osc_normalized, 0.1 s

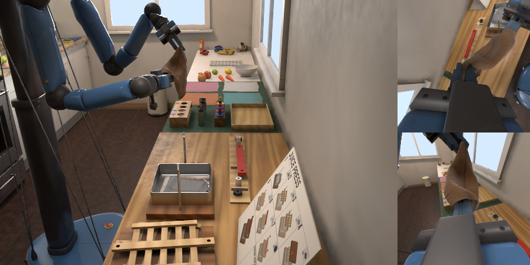R 497 -53 340, 35 93 -11, 93 -33 17, 2. L 538 67 437, 56 -50 -67, -81 -16 -56, 12. Base. Camera 662 -1465 709, -3 92 -40, 100 2 -3

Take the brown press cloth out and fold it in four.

[0.020, -0.011, 0.047, -0.096, -0.020, -0.034, 1.00, 0.009, 0.028, -0.020, -0.023, 0.021, -0.006, 0.86, 0.000, 0.000, 0.000]
